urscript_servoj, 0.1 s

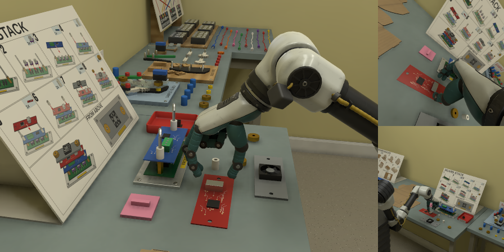R joints 27 -8 98 -13 -83 7, 562 -207 41, 0 0 -100, 99 -17 0, 42, tips 15 18 124, 24 75 125, 6 75 126, -10 40 66, -22 39 59. Torso joints 290. Base. Camera 613 376 372, -1 -92 -40, -100 -1 3
servoj([0.4651, -0.1317, 1.7153, -0.2353, -1.4566, 0.1255])
rq_move(143)
set_thumb([0.015, 0.018, 0.124])
set_index([0.024, 0.075, 0.125])
set_middle([0.006, 0.075, 0.126])
set_ring([-0.010, 0.040, 0.066])
set_little([-0.022, 0.039, 0.059])
set_torso([0.290])
set_base([0.000, 0.000, 0.0000])

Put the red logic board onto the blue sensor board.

servoj([0.4615, -0.1318, 1.7112, -0.2354, -1.4490, 0.1264])
set_index([0.024, 0.076, 0.125])
set_middle([0.006, 0.076, 0.126])
set_base([0.000, 0.000, 0.0004])
